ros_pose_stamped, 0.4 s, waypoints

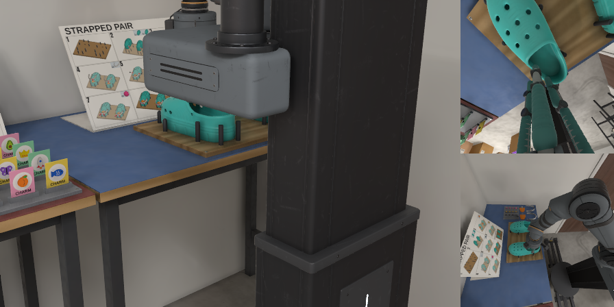R 519 -219 123, 0 -1 -100, 8 -100 1, 34. Base. Camera -588 657 449, 71 -63 -32, -66 -75 0
pose: {position: {x: 0.5190, y: -0.2185, z: 0.1234}, orientation: {x: 0.999, y: 0.039, z: 0.000, w: 0.006}}
gripper: {position: 0.0340}
base: {forward: 0.0000, left: 0.0000, turn_left: 0.000}

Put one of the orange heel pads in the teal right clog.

pose: {position: {x: 0.5188, y: -0.2183, z: 0.1507}, orientation: {x: 0.999, y: 0.039, z: -0.002, w: 0.006}}
